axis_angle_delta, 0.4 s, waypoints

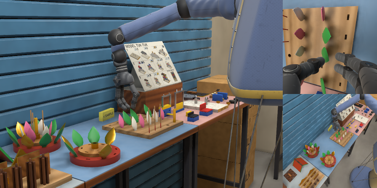R 641 -491 83, -22 11 -97, 87 -42 -24, 23, tips 0 -24 177, 15 22 178, -15 22 178. Base. Camera 274 1370 503, 16 -97 -19, -99 -16 -1

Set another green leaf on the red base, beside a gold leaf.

position: -0.2 0.1 -0.3; rotation: -0.51 0.79 0.33 0.5; gripper: 1.8; thumb: 0.0 0.5 0.0; index: 0.0 -0.3 0.1; middle: 0.0 -0.3 0.1
base: 0.0 0.0 0.0
